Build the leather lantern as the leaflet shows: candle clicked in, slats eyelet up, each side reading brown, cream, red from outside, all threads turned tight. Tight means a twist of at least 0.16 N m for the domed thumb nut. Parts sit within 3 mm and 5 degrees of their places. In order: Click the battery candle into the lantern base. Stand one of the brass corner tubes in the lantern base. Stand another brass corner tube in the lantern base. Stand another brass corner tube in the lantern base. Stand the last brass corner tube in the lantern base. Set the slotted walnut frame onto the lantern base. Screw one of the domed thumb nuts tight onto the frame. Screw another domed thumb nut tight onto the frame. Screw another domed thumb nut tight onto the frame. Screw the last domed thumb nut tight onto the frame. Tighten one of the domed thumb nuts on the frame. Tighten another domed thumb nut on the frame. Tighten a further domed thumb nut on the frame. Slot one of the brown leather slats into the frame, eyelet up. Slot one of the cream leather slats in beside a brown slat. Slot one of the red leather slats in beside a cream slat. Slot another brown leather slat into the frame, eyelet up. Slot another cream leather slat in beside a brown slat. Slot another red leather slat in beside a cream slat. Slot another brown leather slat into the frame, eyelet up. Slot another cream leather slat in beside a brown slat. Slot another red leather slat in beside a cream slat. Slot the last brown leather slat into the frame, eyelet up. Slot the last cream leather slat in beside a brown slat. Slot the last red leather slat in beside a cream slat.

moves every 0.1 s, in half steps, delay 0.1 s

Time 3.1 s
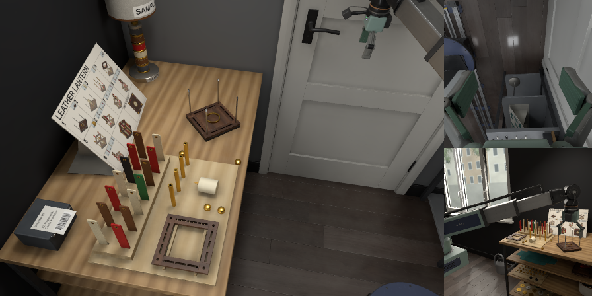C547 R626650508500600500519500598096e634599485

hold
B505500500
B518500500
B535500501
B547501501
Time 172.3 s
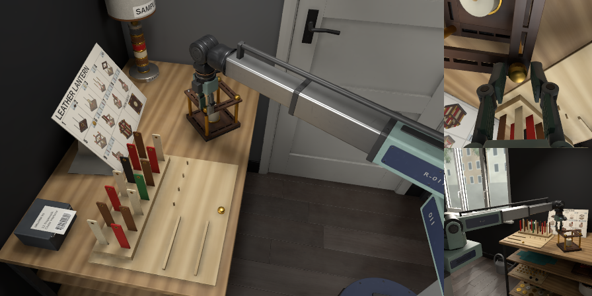C547 R489688474500600500575500434031e509632458

R500500500500350500500
R500500500500350500500
R500500500500350500500
R500500500500348500500
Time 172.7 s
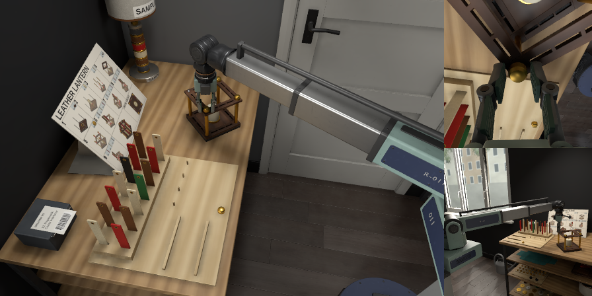C547 R489688474500600500599500512031e509632458

R500500500500348500500
R500500500500348500500
R500500500500350500500
R500500500500350500500
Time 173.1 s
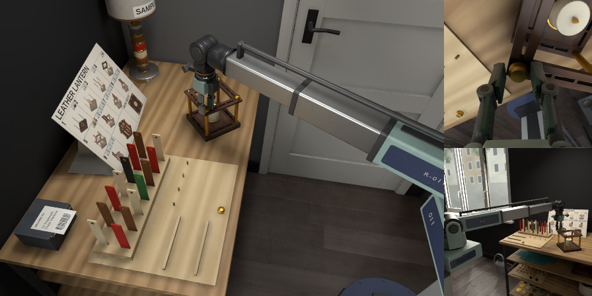C547 R489688474500600500549500587031e509632459

R500500500500350500500
R500500500500348500500
R500500500500348500500
R500500500500348500500
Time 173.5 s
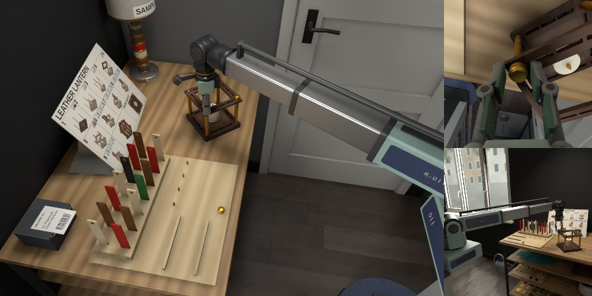C547 R489687474500600500468500595031e509632459

R500500500500350500500
R500500500501350502500
R500500500501350502500
R500500500500348500500
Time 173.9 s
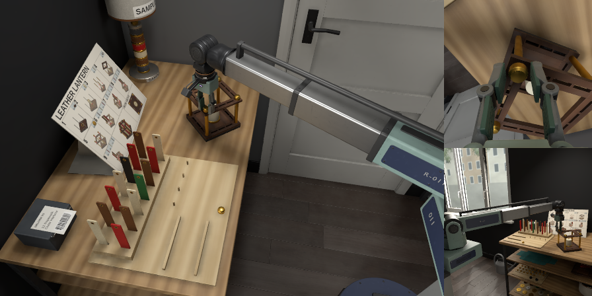C547 R489687474500600500409500540031e509632459

R500500500500348500500
R500500500500348500500
R500500500500358500500
R500500500500396500500
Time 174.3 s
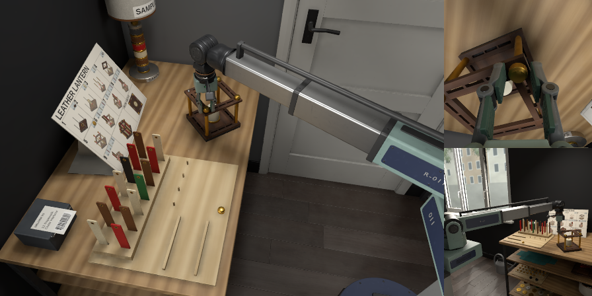C547 R489687474500600500405500469031e509632459

R500500500500440500500
hold
R500500500500494500481
hold
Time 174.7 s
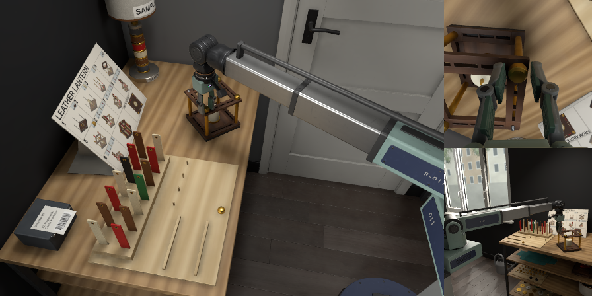C547 R489687474500600500422500437031e509632458

hold
R500500500500500500500
hold
hold
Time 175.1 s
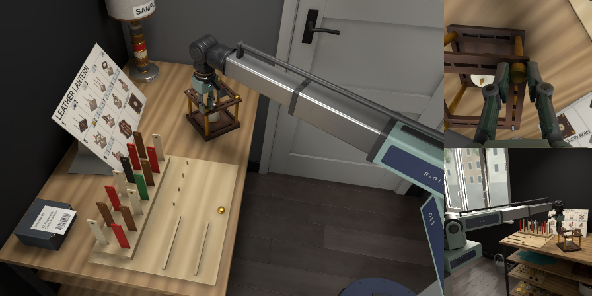C547 R489687474500600500422500438022e509632458

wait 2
R500500500500546500500
R500500500500592500500
R500500500500632500500
R500500500500646500500
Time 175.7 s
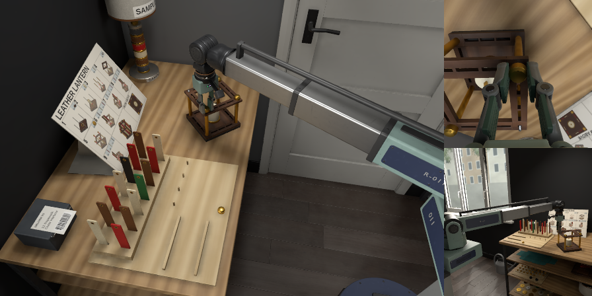C547 R489687474500600500412500453022e509632458

R500500500500650500500
R500500500500650500500
R500500500500650500500
R500500500500650500500
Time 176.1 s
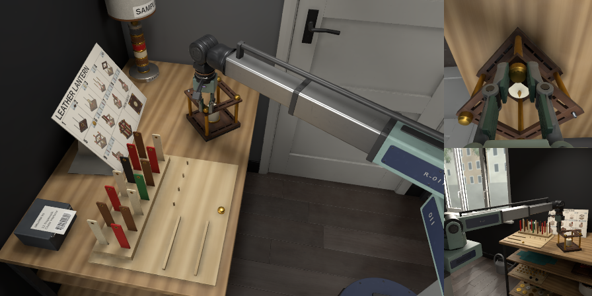C547 R489688474500600500405500532022e509632459

R500500500500652500500
R500500500500652500500
R500500500500652500500
R500500500500650500500
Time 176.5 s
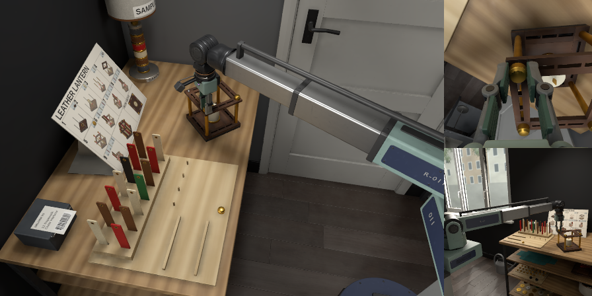C547 R489688474500600500460500592022e509632459

R500500500500650500500
R500500500500650500500
R500498500500652500500
R500498500500652500500
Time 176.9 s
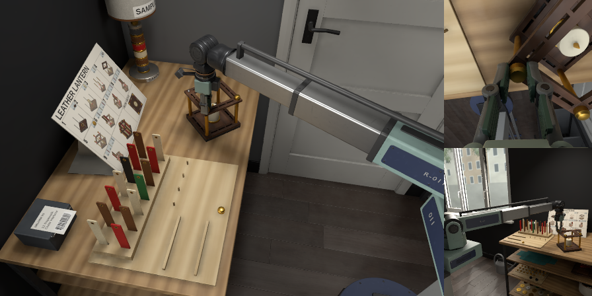C547 R489688474500600500550500587022e509632458

R500498500500652500500
R500498500500650500500
R500498500500650500500
R500498500500650500500
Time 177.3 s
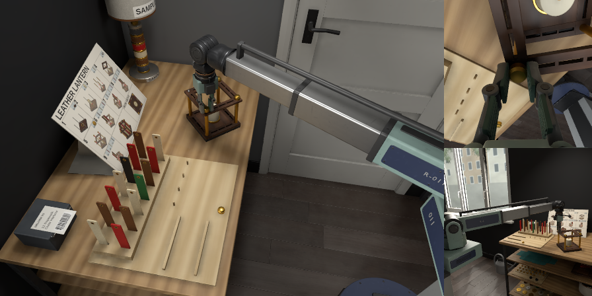C547 R489688474500600500595500531022e509632458

R500498500500652500500
R499498498500652500500
R499498498500652500500
R499498498500650500500
